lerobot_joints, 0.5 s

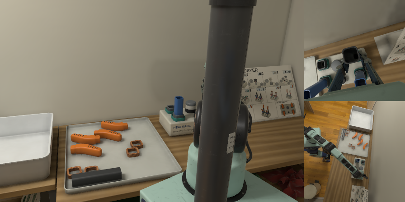R joints 47 63 -3 41 19 54 -39, 599 -552 185, 42 -14 -90, -31 -95 0, 35. Torso joints 419. Base. Camera -317 415 608, 77 -52 -35, -56 -83 1
{"j1.pos": 47.5, "j2.pos": 62.8, "j3.pos": -3.3, "j4.pos": 41.2, "j5.pos": 19.4, "j6.pos": 54.4, "j7.pos": -38.7, "grip.pos": 25, "t1.pos": 418.9, "forward.pos": 0.0, "left.pos": 0.0, "turn_left.pos": 0.0}

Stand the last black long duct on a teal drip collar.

{"j1.pos": 47.6, "j2.pos": 62.9, "j3.pos": -3.1, "j4.pos": 41.3, "j5.pos": 19.5, "j6.pos": 54.3, "j7.pos": -39.4, "grip.pos": 39, "t1.pos": 418.8, "forward.pos": -0.1, "left.pos": 0.2, "turn_left.pos": 0.0}
